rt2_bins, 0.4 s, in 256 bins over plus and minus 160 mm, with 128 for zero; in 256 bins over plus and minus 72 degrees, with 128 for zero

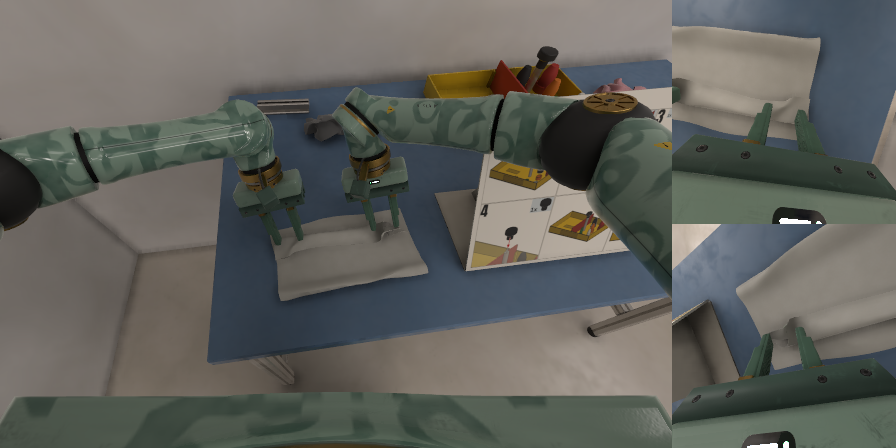R 453 -95 41, -32 -26 -91, -3 96 -27, 33. L 422 91 40, -33 -22 -92, -13 97 -19, 33. Base. Head 0 57. Camera 125 0 542, 54 0 -84, 0 -100 0

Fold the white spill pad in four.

0 130 129 134 128 128 128 178 131 128 134 128 128 128 179 128 128 128 128 128
